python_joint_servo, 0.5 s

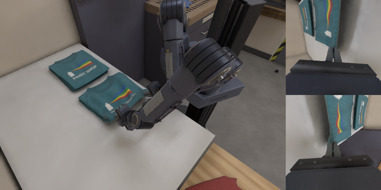R joints -58 76 1 90 -50 77 70, 345 47 85, 32 -68 -65, 28 -59 76, 3. L joints 16 50 1 102 65 32 -52, 526 131 84, 32 -69 -65, -27 59 -76, 4. Torso joints 571. Base. Camera 579 599 756, -24 -62 -75, -93 36 0
right.servo_j([-1.005, 1.330, 0.022, 1.566, -0.866, 1.353, 1.230])
right.gripper.move(0.003)
left.servo_j([0.279, 0.874, 0.014, 1.775, 1.131, 0.564, -0.905])
left.gripper.move(0.004)
torso.move(0.571)
base.move(0.000, 0.000, 0.000)

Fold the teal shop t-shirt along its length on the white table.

right.servo_j([-1.004, 1.425, 0.033, 1.509, -0.865, 1.281, 1.260])
right.gripper.move(0.000)
left.servo_j([0.326, 0.948, 0.006, 1.754, 1.131, 0.520, -0.967])
left.gripper.move(0.000)
